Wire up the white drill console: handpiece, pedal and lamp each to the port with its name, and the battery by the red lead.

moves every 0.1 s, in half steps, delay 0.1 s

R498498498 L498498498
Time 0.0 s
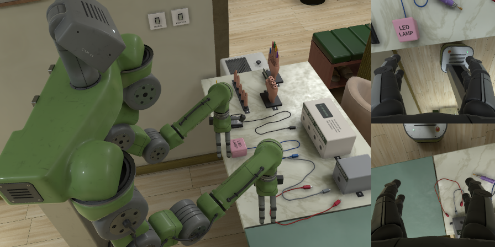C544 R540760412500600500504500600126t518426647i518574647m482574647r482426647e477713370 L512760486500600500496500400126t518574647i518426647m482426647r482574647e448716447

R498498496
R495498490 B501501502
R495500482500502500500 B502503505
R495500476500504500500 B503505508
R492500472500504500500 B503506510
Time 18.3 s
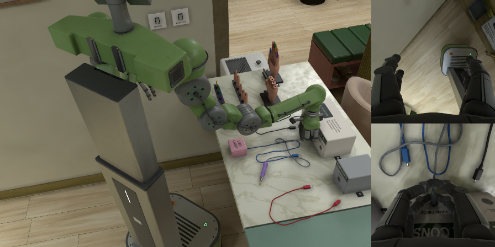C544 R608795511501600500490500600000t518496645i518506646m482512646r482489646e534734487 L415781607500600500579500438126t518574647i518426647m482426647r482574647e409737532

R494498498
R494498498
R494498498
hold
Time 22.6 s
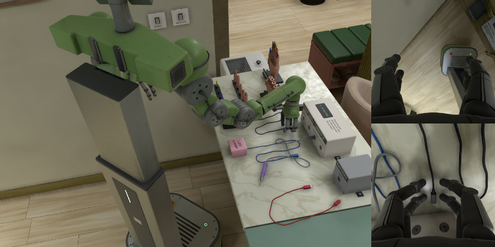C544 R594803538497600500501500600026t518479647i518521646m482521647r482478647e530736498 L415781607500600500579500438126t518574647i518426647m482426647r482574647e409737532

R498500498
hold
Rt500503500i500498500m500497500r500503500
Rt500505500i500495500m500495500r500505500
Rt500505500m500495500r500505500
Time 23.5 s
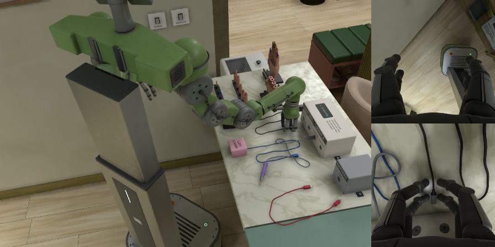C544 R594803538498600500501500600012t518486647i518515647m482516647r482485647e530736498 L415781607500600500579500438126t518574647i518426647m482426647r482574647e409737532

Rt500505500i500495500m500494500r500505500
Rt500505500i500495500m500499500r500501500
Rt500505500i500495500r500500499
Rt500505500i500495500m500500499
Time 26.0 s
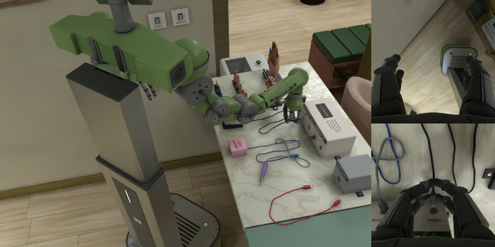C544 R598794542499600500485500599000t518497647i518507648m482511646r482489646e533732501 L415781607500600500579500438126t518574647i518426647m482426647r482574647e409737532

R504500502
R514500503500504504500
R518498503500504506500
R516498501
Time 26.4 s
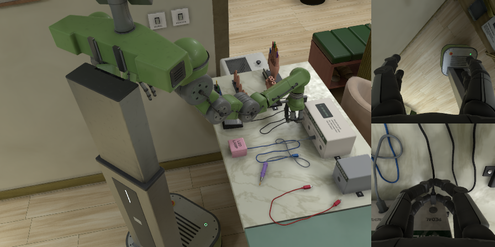C544 R599795542497600500487500599000t518497647i518507648m482511646r482489646e535731502 L415781607500600500579500438126t518574647i518426647m482426647r482574647e409737532

R512498499
R512496499
R510496499
R510496499
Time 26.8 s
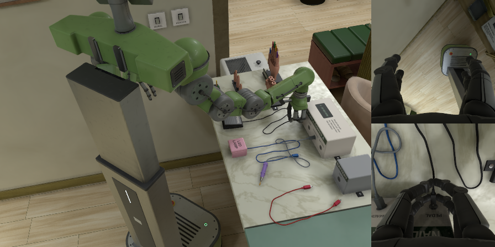C544 R602795543496600500487500599000t518497647i518507648m482511646r482489646e538728503 L415781607500600500579500438126t518574647i518426647m482426647r482574647e409737532

R514496501
R516496501500500498500
R518494501
R522492501
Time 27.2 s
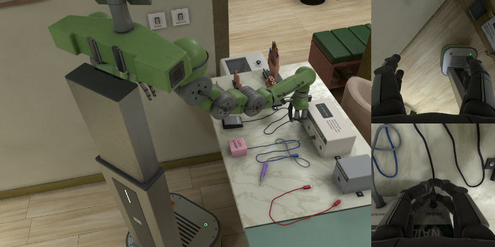C544 R603795543495600499487500599000t519497647i518507648m482511646r482489646e541725504 L414781607500600500579500438126t518574647i518426647m482426647r482574647e409737532

R522492501
hold
hold
R508496500
R504496500
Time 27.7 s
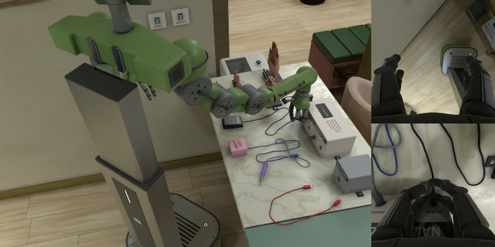C544 R605795543495600499487500599000t519498646i518507648m482511646r482489646e542724504 L414782607500600500579500438126t518574647i518426647m482426647r482574647e409737532

R498498500
R494500498
hold
hold
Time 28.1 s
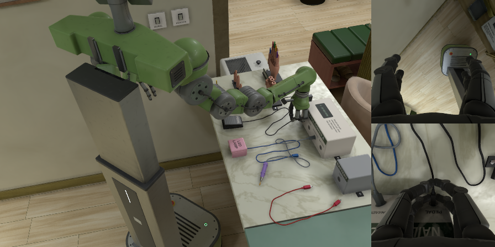C544 R604795543496600499487500599000t518498646i518507648m482511646r482489646e540726504 L415781607500600500579500438126t518574647i518426647m482426647r482574647e409737532

hold
Rt500526482i500461471m500463476r500537476
Rt500509492i500479486m500480489r500520489
Rt500489499i500504497m500501499r500499499
Rt500482501i500515500m500510501r500490501
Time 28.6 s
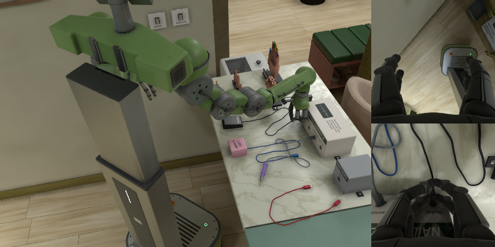C544 R604795543496600500487500599000t518495646i518506646m482511646r482488646e540726504 L415781607500600500579500438126t518574647i518426647m482426647r482574647e409737532

Rt500484501i500515501m500511501r500490501
Rt500491501r500491501
R498496500m500503500r500497500
hold
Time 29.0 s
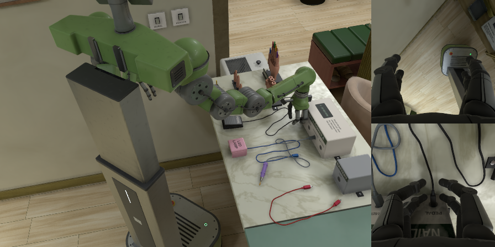C544 R604795543496600500487500599025t518479646i518520646m482522647r482478647e540726504 L415781607500600500579500438126t518574647i518426647m482426647r482574647e409737532

R490486497m500499500r500501500
R476468493
R462456474
R455462442
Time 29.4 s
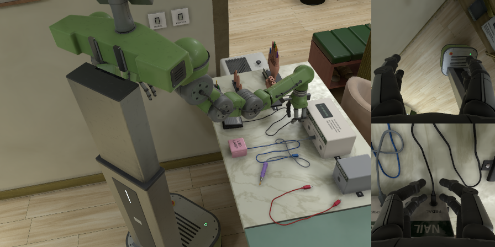C544 R601791542497600500487500599026t518478647i518521646m482521647r482479647e538728503 L415781607500600500579500438126t518574647i518426647m482426647r482574647e409737532

R457476414
R464492400500502500500
R472500391
R474506391
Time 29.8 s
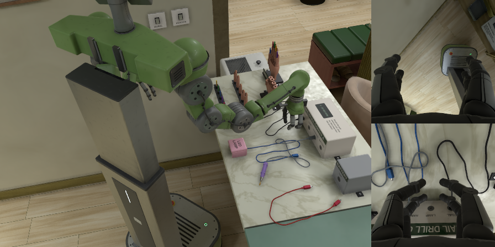C544 R592787522498600501488499599026t518478647i518521646m482521647r482479647e525737490 L415781607500600500579500438126t518574647i518426647m482426647r482574647e409737532

R474510393498500500500
R472520395
R475528407
R482534429
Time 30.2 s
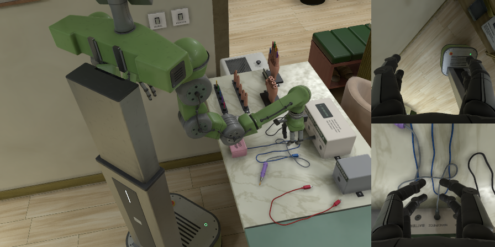C544 R587791501498600500488499599026t518478647i518521646m482521647r482479647e516742480 L415781607500600500579500438126t518574647i518426647m482426647r482574647e409737532

R489530455
R493520474
R495508486
R498502494
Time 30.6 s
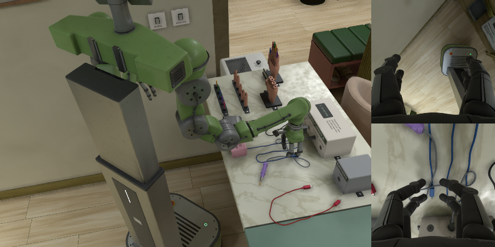C544 R586795495497600500488500599026t518478647i518521646m482521647r482479647e513744478 L415781607500600500579500438126t518574647i518426647m482426647r482574647e409737532

hold
hold
R516498505500494496500
R537498510502486494500
R555504515502476496500
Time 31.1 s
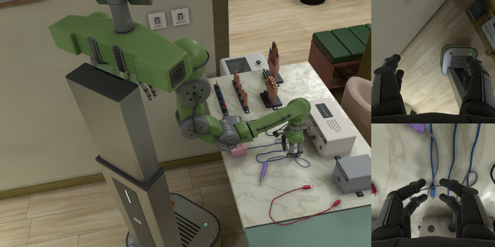C544 R587795495498600500486500599026t518478647i518521646m482521647r482479647e513744478 L415781607500600500579500438126t518574647i518426647m482426647r482574647e409737532

R561512517500472498500
R547522513500478498500
R529530508500486498500
R510530501
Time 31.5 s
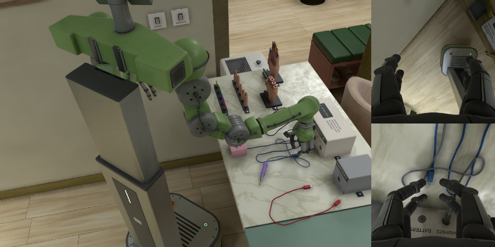C544 R598798498500600500470500595026t518478647i518521646m482521647r482479647e523741480 L415781607500600500579500438126t518574647i518426647m482426647r482574647e409737532

R500524498
R495514488500504500500
R495506480500512500500
R487504479500522500500
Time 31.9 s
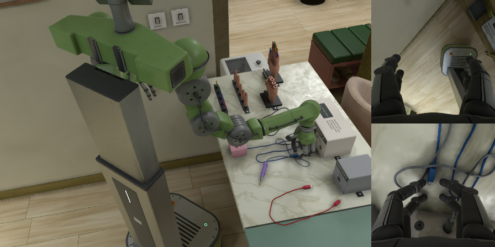C544 R600803498500600500468500595025t518479646i518521646m482521647r482479647e525741481 L415781607500600500579500438126t518574647i518426647m482426647r482574647e409737532

R477502481500530500500
R463502486500528500500
R453502489500522500500t500498501
R448502495502514500500
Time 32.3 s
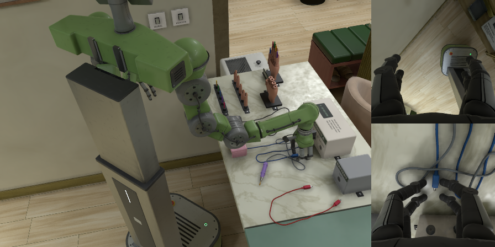C544 R595803494501600499487501599025t518480646i518521646m482521647r482479647e518744478 L415781607500600500579500438126t518574647i518426647m482426647r482574647e409737532

R450500499502510500500
R460502500500504504500
R474502501500502506500
Rt501499501
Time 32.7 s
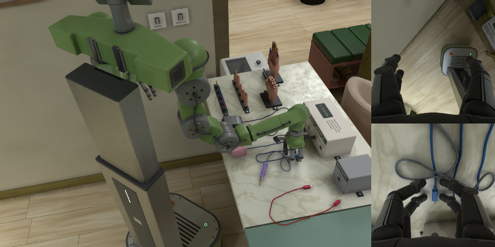C544 R587803494500600500492500600026t518479646i518521646m482521647r482479647e512746477 L415781607500600500579500438126t518574647i518426647m482426647r482574647e409737532

Rt501499501
R496502498500500502500
hold
hold
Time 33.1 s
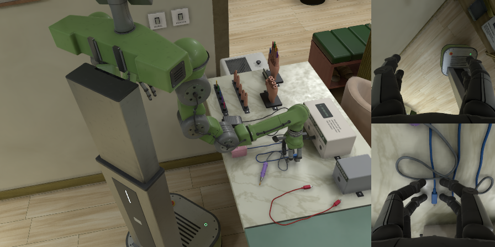C544 R586803494498600500492500600026t519479647i518521646m482521647r482479647e512746477 L415781607500600500579500438126t518574647i518426647m482426647r482574647e409737532

Rt500503500i500498500m500497500r500503500
Rt500506500i500495500m500495500r500505500
Rm500495500r500505500
Rt500507499i500495500m500495500r500505500
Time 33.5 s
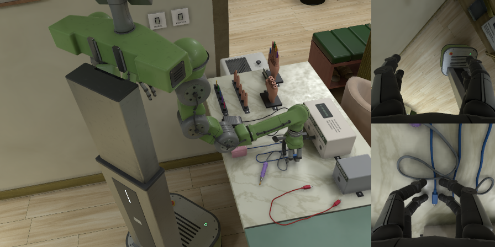C544 R586803494498600500492500600021t519481647i518518646m482518647r482482647e512746477 L415781607500600500579500438126t518574647i518426647m482426647r482574647e409737532

Rt500507499i500495500m500495500r500505500
Rt500506499i500495500m500495500r500505500
Rt500506500i500495500m500495500r500505500
Rt500505500i500495500m500500499r500501500
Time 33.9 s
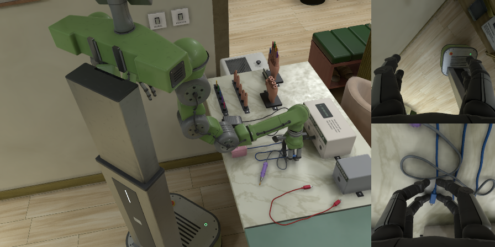C544 R586803494498600500492500600010t519487647i518513647m482514647r482486647e512746477 L415781607500600500579500438126t518574647i518426647m482426647r482574647e409737532

Rt500505500i500494500m500500499r500500499
Rt500506499i500494499
Rt500502499i500493499
Ri500493499
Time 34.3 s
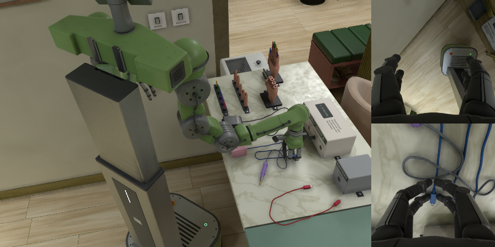C544 R586803494498600500492500600001t519492647i518509647m482514647r482486647e512746477 L415781607500600500579500438126t518574647i518426647m482426647r482574647e409737532

Rt500499500
Ri500493499
Rt500506498i500489495m500491497r500509497
Rt500518491i500474484m500475488r500526488
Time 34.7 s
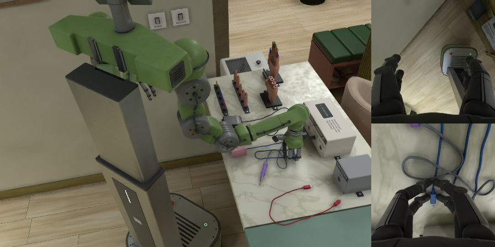C544 R586803494498600500492500600000t519491647i518505648m482514646r482486647e512746477 L415781607500600500579500438126t518574647i518426647m482426647r482574647e409737532

Rt500528483i500463471m500462476r500538476
R498500500t500529481i500461468m500460472r500540472
hold
Rm500461473
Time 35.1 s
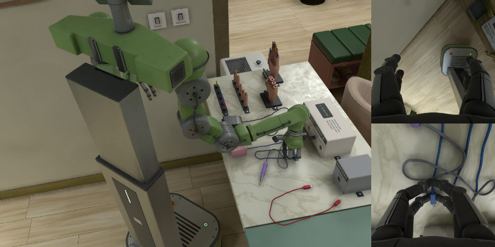C544 R586803494498600500492500600000t519494645i518503646m482511645r482488646e512746477 L415781607500600500579500438126t518574647i518426647m482426647r482574647e409737532

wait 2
R498474504
R501446512
R508426532500500500500
R511426553500500502500
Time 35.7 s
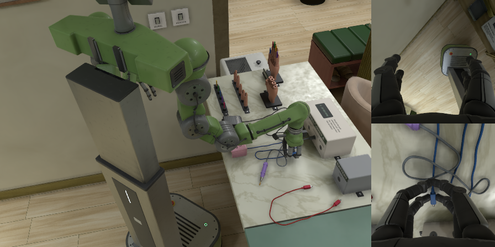C544 R586796496498600500492500600000t519494645i518503646m482511645r482488646e514743479 L415781607500600500579500438126t518574647i518426647m482426647r482574647e409737532

R511452561500500504500
R508482538
hold
R498498498
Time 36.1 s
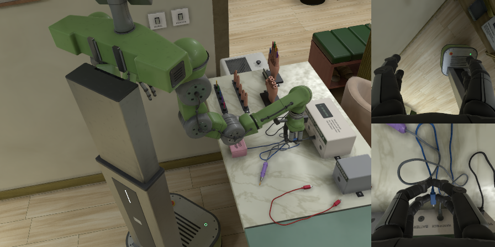C544 R588789505496600499492500600000t519494645i518503646m482511645r482488646e519740482 L415782607500600500579500438126t518574647i518426647m482426647r482574647e409737532

hold
hold
hold
hold
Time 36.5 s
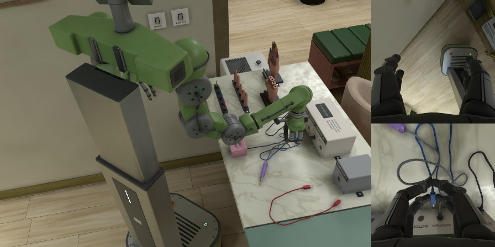C544 R588788505496600500492500600000t519494645i518503646m482511645r482488646e519740482 L415781607500600500579500438126t518574647i518426647m482426647r482574647e409737532

hold
hold
hold
R504498530
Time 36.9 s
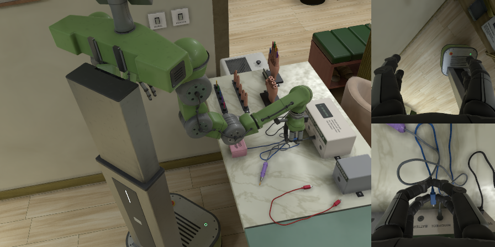C544 R588788505496600500492500600000t519494645i518503646m482511645r482488646e519740482 L415781607500600500579500438126t518574647i518426647m482426647r482574647e409737532

R511498561500500502500
R521502589
R529510595500500502500
R534518570
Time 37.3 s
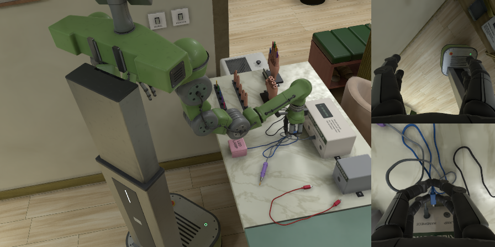C544 R591789518494600499492500600000t519494645i518503646m482511645r482488646e524738487 L415781607500600500579500438126t518574647i518426647m482426647r482574647e409737532

R536522540
R531520514
R520514503t500525484i500464472m500464476r500537476
R510508497t500519489i500472481m500472484r500529484
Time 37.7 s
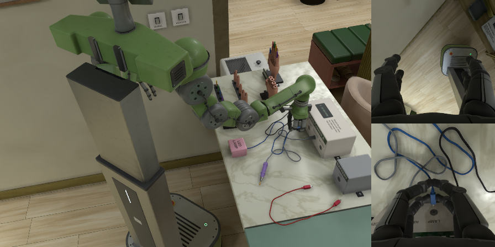C544 R599794527494600499492500600000t519494645i518503646m482511645r482488646e532735494 L415781607500600500579500438126t518574647i518426647m482426647r482574647e409737532

R504504498500500500500t500512493i500481488m500480490r500521490
Rt500505497i500491495m500489496r500512496
Rt500499499i500499499m500497499r500504499
Ri500499499
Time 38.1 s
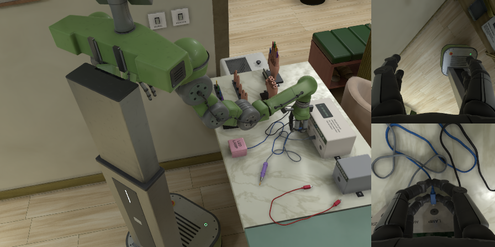C544 R600795527494600499492500600000t519492646i518504646m482512646r482488646e534734494 L415781607500600500579500438126t518574647i518426647m482426647r482574647e409737532

Ri500499499
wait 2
Ri500498499
R496498500
hold
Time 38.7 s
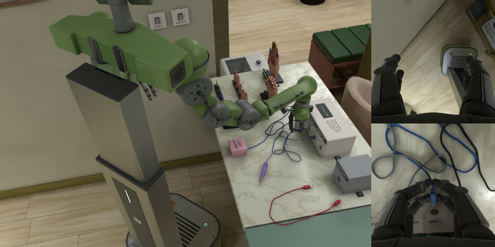C544 R600795526494600499492500600000t519491645i518504646m482513646r482487647e534734494 L415781607500600500579500438126t518574647i518426647m482426647r482574647e409737532

hold
hold
hold
Ri500497499
Rt500502499
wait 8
Rt500503500
Ri500497499
hold
hold
Ri500496498m500490496r500510496
Rm500484493r500516493
Rt500503499i500495498
